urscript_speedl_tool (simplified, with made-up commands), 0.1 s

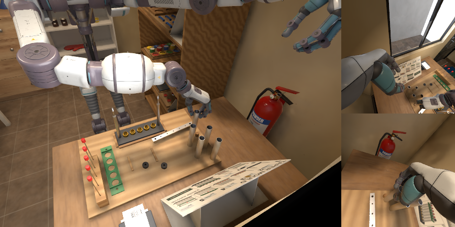R 143 612 619, 0 100 0, 100 0 -5, 15, tips 22 41 152, 34 74 153, 8 79 154. L 372 212 537, -53 85 4, -21 -18 96, 42, tips 22 -27 153, 30 -89 155, 6 -89 154. Base. Camera 807, 3 71 71, 100 -4 0

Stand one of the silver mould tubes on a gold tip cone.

right: speedl(in_tool([-0.078, -0.203, -0.072, 0.02, 0.01, 0.73]), a=5)
right: rq_move(254)
right: set_thumb([0.000, 0.010, -0.005])
right: set_index([0.000, 0.000, 0.000])
right: set_middle([0.000, 0.000, 0.000])
left: speedl(in_tool([0.000, 0.000, 0.000, 0.00, 0.00, 0.00]), a=5)
left: rq_move(164)
left: set_thumb([0.000, 0.000, 0.000])
left: set_index([0.000, 0.000, 0.000])
left: set_middle([0.000, 0.000, 0.000])
set_base([0.000, 0.000, 0.00])
